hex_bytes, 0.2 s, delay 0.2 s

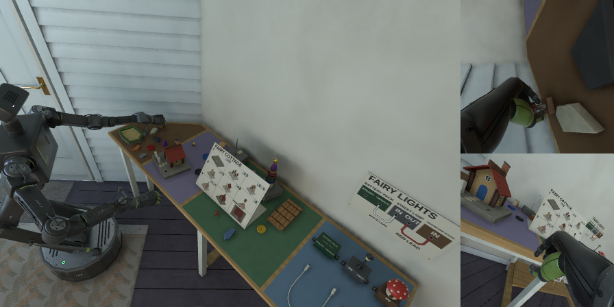R -321 1262 875, 37 88 30, 75 -48 46, 10, tips 15 29 125, 16 64 125, 6 43 74, -10 40 66, -21 40 59. L -428 1268 1573, -7 70 71, -99 1 -11, 6, tips 15 -32 124, 15 -62 125, 6 -44 74, -10 -40 66, -22 -39 60. Base. Camera 2102, 5 70 71, 100 -7 0

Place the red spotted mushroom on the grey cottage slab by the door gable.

800800800800800800E70800800800800800800800800800800800800800800800800800800800800800FB47FB81F80A7FE7E780C8048008177F3800812800800800800800800
